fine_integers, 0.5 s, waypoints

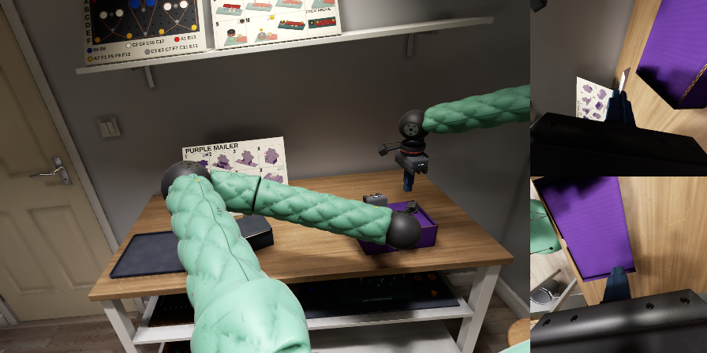R 837 -95 161, 0 0 -100, 99 14 0, 0. L 734 73 163, 93 22 -29, -29 -6 -96, 0. Base. Camera -25 245 675, 88 12 -45, 8 -99 -11
83718,-9523,16064,20595,23707,-44,0,73428,7323,16344,-15450,12237,-8990,0,0,0,0

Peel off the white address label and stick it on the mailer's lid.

83672,-9700,16020,20601,23717,-17,40,74719,-5583,14433,-15227,13000,-9478,0,7,0,2
